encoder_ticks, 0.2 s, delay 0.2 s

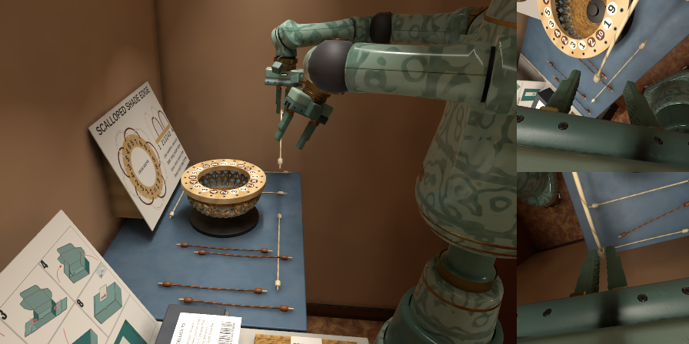R joints 85 43 -87 77 120 -100 -37, 536 -278 266, -1 10 -100, 98 20 1, 11. L joints 89 -9 -101 78 103 -113 73, 460 -66 260, 37 24 -90, -72 -54 -44, 58. Torso joints 450. Base. Camera 261 865 651, 26 -85 -46, -95 -30 3
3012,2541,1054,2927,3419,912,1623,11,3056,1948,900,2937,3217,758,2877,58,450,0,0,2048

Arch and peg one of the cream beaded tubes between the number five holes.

3012,2541,1054,2927,3419,912,1624,0,3050,1902,860,2842,3291,699,2894,34,450,0,0,2048
